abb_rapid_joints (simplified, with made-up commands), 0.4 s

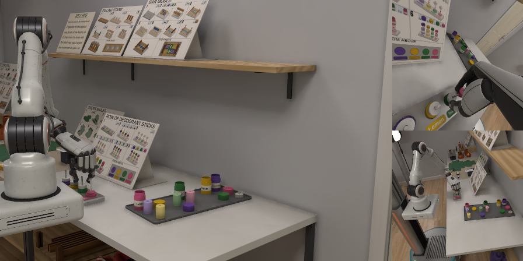R joints -66 27 117 -60 71 122, 360 344 78, 1 -1 -100, 69 -72 2, 18, tips 21 37 177, 22 92 178, 9 62 102, -14 58 90, -31 56 82. Torso joints 517. Base. Camera -337 -1416 626, 57 80 -19, 82 -58 1
MoveAbsJ [-66.1,26.5,117.3,-60.4,70.5,121.6], v10, fine, tool0;
g_MoveTo 18.1;
Set_thumb [21.0,37.4,177.2];
Set_index [21.8,91.6,178.4];
Set_middle [8.8,62.2,102.1];
Set_ring [-14.1,57.9,90.4];
Set_little [-30.7,55.6,81.6];
Set_torso [516.8];
Set_base [0.0,0.0,0.0];

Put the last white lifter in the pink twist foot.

MoveAbsJ [-59.5,18.2,117.6,-62.0,74.9,110.5], v300, fine, tool0;
g_MoveTo 22.1;
Set_thumb [21.1,36.1,177.2];
Set_index [20.8,96.3,178.4];
Set_middle [8.8,62.2,104.7];
Set_ring [-14.1,57.3,92.8];
Set_little [-29.7,55.5,84.0];
Set_base [-0.1,0.0,0.0];
